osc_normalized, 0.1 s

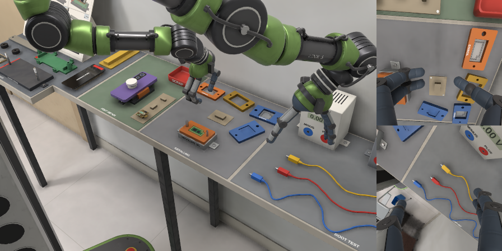R 580 -238 133, -14 1 -99, 93 -34 -14, 126, tips 0 -75 146, 12 74 147, -12 74 147. L 501 130 57, -1 -1 -100, 92 38 -1, 50, tips 0 34 131, 12 -33 132, -12 -32 132. Base. Camera 52 -788 807, 30 70 -65, 89 -44 -7

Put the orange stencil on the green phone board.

[0.000, 0.000, 0.000, 0.000, 0.000, 0.000, -1.00, 0.000, 0.000, 0.000, 0.000, 0.000, 0.000, 0.000, 0.000, 0.000, 0.069, 0.094, -0.033, 0.000, 0.000, 0.000, 0.21, 0.000, 0.000, 0.000, 0.000, 0.000, 0.000, 0.000, 0.000, 0.000, 0.000, 0.000, 0.000]
